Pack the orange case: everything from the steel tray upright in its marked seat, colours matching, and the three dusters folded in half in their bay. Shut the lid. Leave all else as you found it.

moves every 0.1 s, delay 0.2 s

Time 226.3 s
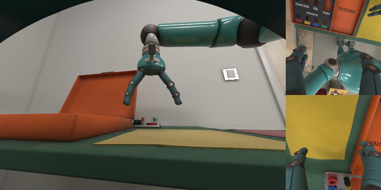C484 R506483318500600499400500500126t500425646i512574647m488574647e578437302 L442435281500600500600500499126t500575645i512426647m488426647e396415236 E500484

hold
R500498500 L500498500
R500493500e499505505 L500493499e499495500
R500486499e498505508 L500487498e499488499
R500481499e497499506 L500482499501500500500e500481497
R500477499501500500500e496493504 L500477499e502478497
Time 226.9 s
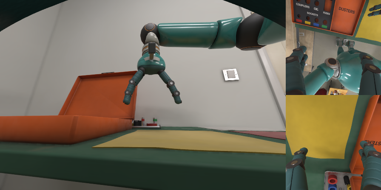C484 R506483318500600499400500500126t500425646i512574647m488574647e577439303 L442435281500600500600500499126t500575645i512426647m488426647e396415236 E500484

R500472500e495490502 L500472499e504476497
R500474500e496487501 L500474499e504477497
R500478500e497486499 L500478499e502478497
R500479499e497485499 L500479499501500500500e501478496
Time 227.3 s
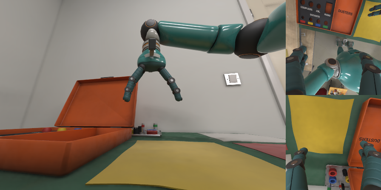C484 R506480317499600500400499500126t500425646i512574647m488574647e576446303 L442433279500600501600500499126t500575645i512426647m488426647e397415233 E500484

R500478499501500500500e497483498 L500478499e501477496
R500477499e497482497 L500478499e501476495
R500478500e497481496 L500479499e501476495
R500478500e497481495 L500479499e501476495
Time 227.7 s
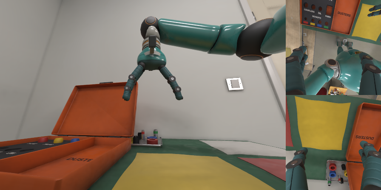C484 R506480315500600501400500500126t500425646i512574647m488574647e575449301 L442433278500600502600500499126t500575645i512426647m488426647e398415230 E500484

R500479499e497481494 L500479499e501476494
R500480499e497481493 L500480499501500500500e501476494
R500480500501500500500e497482492 L500480499e501476495
R500480500e496482491 L500480500e501476496
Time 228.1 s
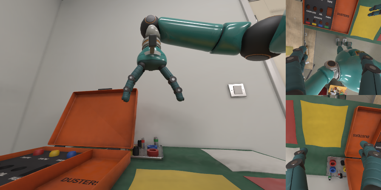C484 R506482313500600501400500500126t500425646i512574647m488574647e574452298 L442435276500600502600500499126t500575645i512426647m488426647e398416227 E500484

R500481500500500500500e496482489 L500480501e501477497
R500485501499500500500e495486488 L500484502499500500500e501480500
R500490501e494490487 L500489504e501482501
R500497503498500500500e495498491 L499495506499500500500e500488503
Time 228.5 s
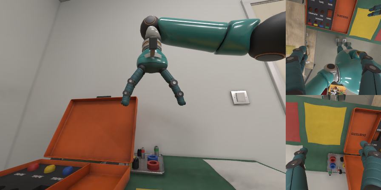C484 R506485312500600502400500500126t500425646i512574647m488574647e572456292 L442438274500600503600500499126t500575645i512426647m488426647e399418224 E500484

R500504503e496505497 L500501505498500500500e500497505
Re498508503 L500504504
R500499501
hold
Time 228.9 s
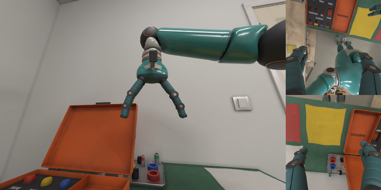C484 R506493313500600499400500500126t500425646i512574647m488574647e570463288 L442445276500600499600500499126t500575645i512426647m488426647e399420225 E500484

L500497497
E500579
hold
hold
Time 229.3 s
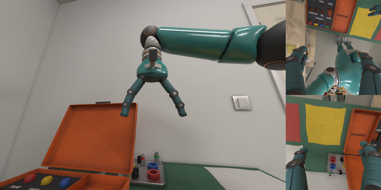C484 R506492313499600499400499500126t500425646i512574647m488574647e570463289 L442444276500600500600500499126t500575645i512426647m488426647e399420225 E500485

hold
hold
hold
E504505
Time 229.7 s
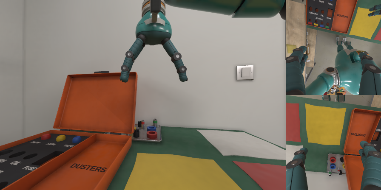C499 R506486310500600499400500500126t500425646i512574647m488574647e570457286 L442438274500600500600500499126t500575645i512426647m488426647e399414223 E500500

E524524
E553553
E579580
E589590
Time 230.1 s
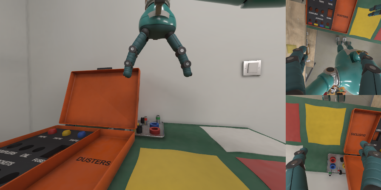C502 R510485310499600499400500505126t500425646i512574647m488574647e573456283 L444437276500600500600500494126t500575645i512426647m488426647e399413228 E503503

E576578
hold
hold
hold
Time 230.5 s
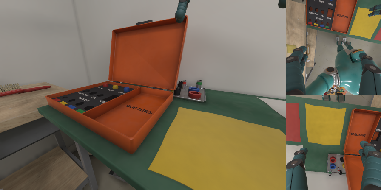C522 R537477301499600500408500538126t500425646i512574647m488574647e587448254 L464429292500600500592500461126t500575645i512426647m488426647e405405261 E523523

hold
hold
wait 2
R503501502t500506500i500494500m500494500
R506504504500499500500t500512500i500488500m500488500e502496497
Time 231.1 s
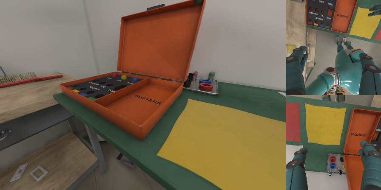C525 R540476300499600500410500543126t500425646i512574647m488574647e588447251 L467428294500600500590500456126t500575645i512426647m488426647e407404266 E526526

R511507507500497500500t500511500i500489500m500489500e504494495
R516509510500496500500t500509499i500490499m500490499e505493494
R521514514500495500500t500507500i500489500m500489500e506493494
R525516518500494500500t500506500i500489500m500489500e505493494
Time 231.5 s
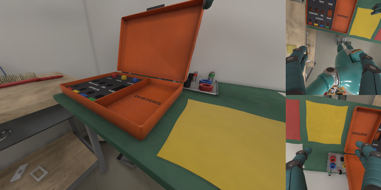C525 R543478302499600500408500540108t500437646i512562647m488562647e589446249 L467428294500600500590500456126t500575645i512426647m488426647e407404266 E526526

R527517519500494500500t500506500i500495500m500495500e504500498
R528516519501494499500t500507500i500496500m500496500e502507501
R529518519500493499500i500501500m500501500e501511503
R528517520500493500500t500504501i500492500m500492500
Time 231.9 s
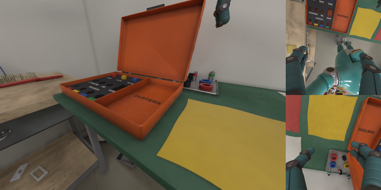C525 R554485310499600499405500532089t500445646i512551647m488551647e591444247 L467428294500600500590500456126t500575645i512426647m488426647e407404266 E526526

R527520519500494500500t500499500i500497500m500497500
R526517518501494499500t500501500i500499500m500499500
R522514515501495499500t500514499i500491500m500491500
R517511512500496500500t500502500i500501500m500501500
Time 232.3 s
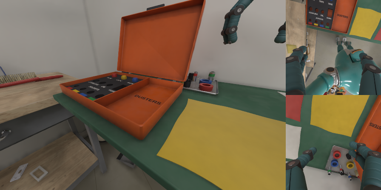C525 R566493318499600499403500523082t500448646i512547647m488547647e591449249 L467428294500600500590500456126t500575645i512426647m488426647e407404266 E526526

R512508509500497500500t500505500i500496500m500496500
R508506506t500495500i500505500m500505500
R504503503501499499500
hold
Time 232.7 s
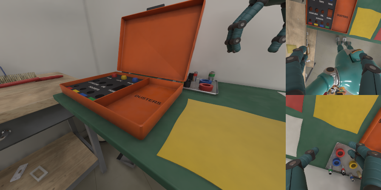C525 R573497323500600499401500517073t500455646i512544647m488544647e589452251 L467428294500600500590500456126t500575645i512426647m488426647e407404266 E526526

R500499500500500500500
hold
hold
R500500499
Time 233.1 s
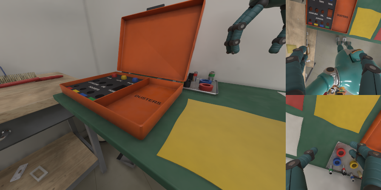C525 R574498324500600500401500517080t500451646i512548647m488548647e589453252 L467428294500600500590500456126t500575645i512426647m488426647e407404266 E526526

hold
R502500499 B500500501
R503500498 B500500503
R503500497500501500500 B501501504
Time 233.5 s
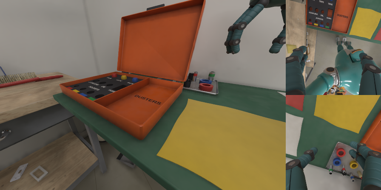C525 R574498323500600500401500517080t500451646i512548647m488548647e589453251 L467428294500600500590500456126t500575645i512426647m488426647e407404266 E526526

R504500496 B501501505
R506500495500501500500 B501501506
R507500494500502500500 B501501507
R507499493500502500500 B501501508
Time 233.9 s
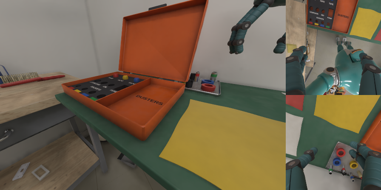C525 R576498322500600500402500518080t500451646i512548647m488548647e591453250 L467428294500600500590500456126t500575645i512426647m488426647e407404266 E526526

R508500492500502500500 B501501509
R509500491500502500500 B501501510
R510500491500502500500 B502502511
R511500490500502500500 B502502512
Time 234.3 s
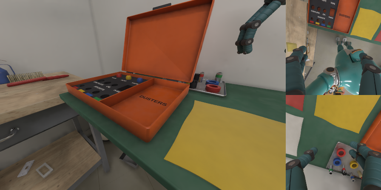C525 R579498319500600500402500521080t500451646i512548647m488548647e595453247 L467428294500600500590500456126t500575645i512426647m488426647e407404266 E526526

R511500489500503500500e511497488 B502502513
R512500488500503500500e512496487 B502502514
R513499486500503500500 B502502515
R513501486499503500500 B502502516
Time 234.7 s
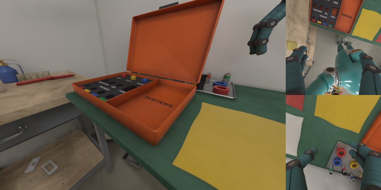C525 R584498314500600500403500525080t500451646i512548647m488548647e600453242 L467428294500600500590500457126t500575645i512426647m488426647e407404266 E526526

R514499485500504500500 B502502517
R514500484500504500500 B502503518
R514500483500504501500 B503503518
R514500483500504501500 B503503519
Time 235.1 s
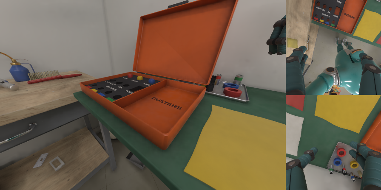C525 R590498308500600500404500530080t500451646i512548647m488548647e605452236 L467428294500600500590500456126t500575645i512426647m488426647e407404266 E526526

R516501482500504500500 B503503520
R516500480500504500500 B503503520
R515499479500504500500 B503503521
R516500479499504500500 B503503522
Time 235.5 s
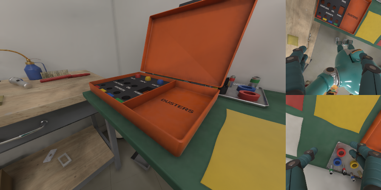C525 R596498300500600500406500535080t500451646i512548647m488548647e611453228 L467428294500600500590500456126t500575645i512426647m488426647e407404266 E526526

R516500479499504500500 B503503522
R515500477500505500500 B503503522
R515500476500505500500e510496474 B503503523
R516500475500505500500e509495474 B503504524
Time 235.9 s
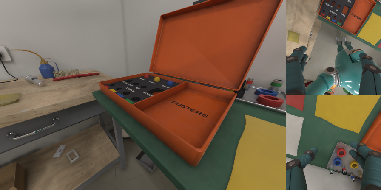C525 R603498291500600500409500541080t500451646i512548647m488548647e616453219 L467428294500600500590500456126t500575645i512426647m488426647e407404266 E526526

R515500475500505500500 B503504524
R514500475500505500500 B503503524
R515499475500505500500 B503503524
R515500473500505500500 B504504525
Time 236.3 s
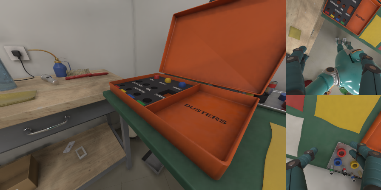C525 R610498280500600500412500548080t500451646i512548647m488548647e621451207 L467428294500600500590500456126t500575645i512426647m488426647e407404266 E526526

R514500472499505500500 B504504525
R513500473499505500500 B503504525
R512500473500505500500 B503503525
R512500471500505500500 B503503525
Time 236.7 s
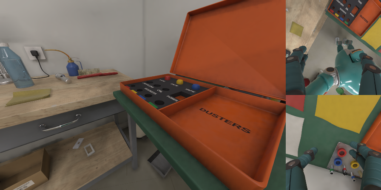C525 R616498268500600500416500554080t500451646i512548647m488548647e623450195 L467428294500600500590500456126t500575645i512426647m488426647e407404266 E526526

R512500471500505500500 B504504525
R511500472500505501500 B504504525
R510500472500505501500 B504504525
R510500471500505500500 B503503525
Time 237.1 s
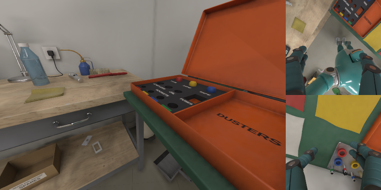C525 R621498256500600500421500561080t500451646i512548647m488548647e623449182 L467428294500600500590500456126t500575645i512426647m488426647e407404266 E526526

R510500471499505500500 B503503525
R509500471500505500500 B503504525
R508500472500505500500 B503504524
R507499473499505500500 B503503524
